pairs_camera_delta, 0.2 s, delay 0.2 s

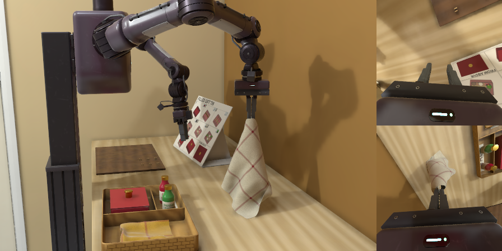R 209 -31 1442, 2 97 24, -100 0 8, 2. L -16 52 1880, 13 99 9, 24 -12 96, 39. Base. Camera 573, -1 -98 -20

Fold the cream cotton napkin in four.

R: position x=-2 y=+0 z=-1 rotation rx=+0.0 ry=+0.1 rz=+0.0 grip=+2 | L: position x=-1 y=+0 z=+0 rotation rx=+0.0 ry=-0.1 rz=+0.0 | base forward=+0 left=+0 turn_left=+0.0
